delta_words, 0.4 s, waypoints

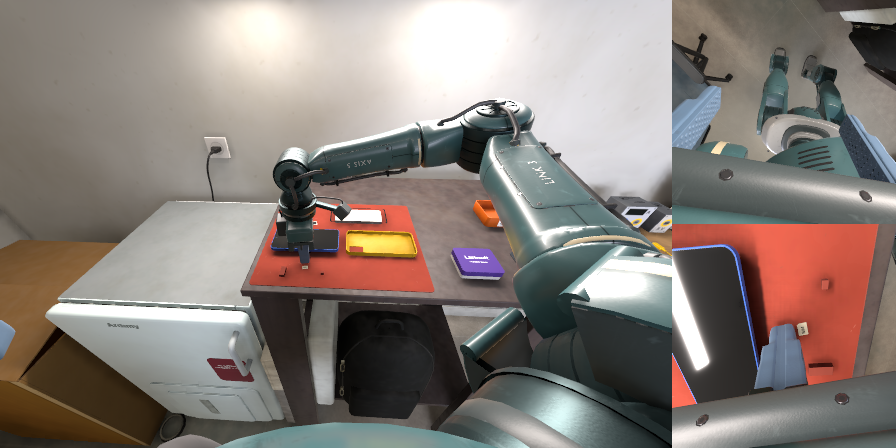R -70 383 379, 0 100 1, 11 1 -99, 0. L -236 122 31, 0 100 0, 86 0 51, 110. Base. Head -30 38. Camera 399, 0 61 79, 100 0 0

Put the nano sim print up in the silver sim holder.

R right 2 down 5 near 54 cw 9 L right 0 B500500500 E501500
